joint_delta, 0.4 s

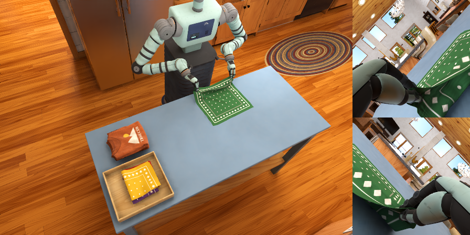R joints 5 46 -46 143 -3 -76 82, 360 -140 916, 49 11 -87, 85 18 50, 0, tips 13 33 105, 20 41 105, 5 40 106. L joints 1 40 -43 144 -4 -77 76, 354 136 917, 49 -9 -86, -85 15 -50, 0, tips 12 -35 105, 16 -44 106, 3 -39 106. Torso joints 280. Base. Camera 1230 -733 2098, -50 26 -82, 42 91 3

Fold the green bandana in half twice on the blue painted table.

R548394605500715341409500t501518493i496491496m499492496 L435166717495676422113501t502481493i500515494m500506497 B500500500
